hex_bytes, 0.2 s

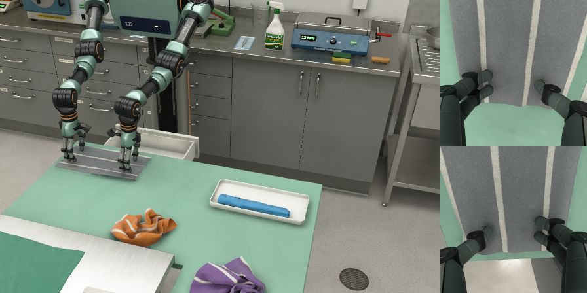R -544 1010 1491, 3 100 -3, -27 -2 -96, 56, tips 0 -37 146, 12 36 147, -12 36 147. L -324 1009 1425, -4 100 -2, 27 3 96, 56, tips 0 37 145, 12 -36 146, -12 -36 146. Base. Camera 1884, 1 55 84, 100 -1 0

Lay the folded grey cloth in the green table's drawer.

8047F38198008008008E88008008008008008008008008007FE7FC8148008008008E8800800800800800800800800800800800800
